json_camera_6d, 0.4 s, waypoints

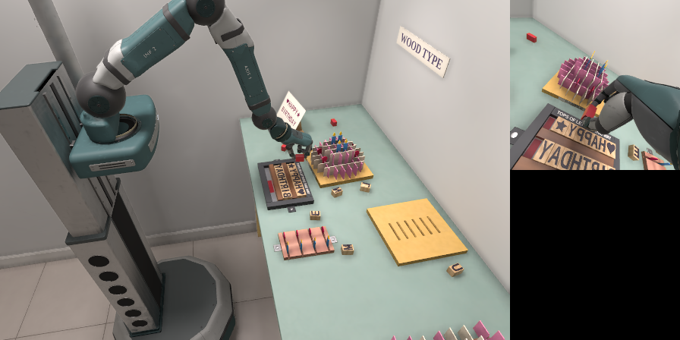R 157 -50 1139, 8 63 77, 100 -8 -4, 13, tips 16 28 124, 16 67 125, 6 45 62. Base. Camera 824, -5 -75 -66
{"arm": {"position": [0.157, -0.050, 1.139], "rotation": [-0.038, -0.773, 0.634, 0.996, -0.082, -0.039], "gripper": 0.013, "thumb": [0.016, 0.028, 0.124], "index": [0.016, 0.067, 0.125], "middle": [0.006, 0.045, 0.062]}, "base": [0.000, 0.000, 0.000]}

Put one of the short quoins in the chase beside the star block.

{"arm": {"position": [0.131, -0.063, 1.205], "rotation": [-0.147, -0.764, 0.629, 0.987, -0.153, 0.044], "gripper": 0.000, "thumb": [0.018, 0.045, 0.119], "index": [0.018, 0.050, 0.120], "middle": [0.006, 0.045, 0.062]}, "base": [0.000, 0.000, 0.000]}
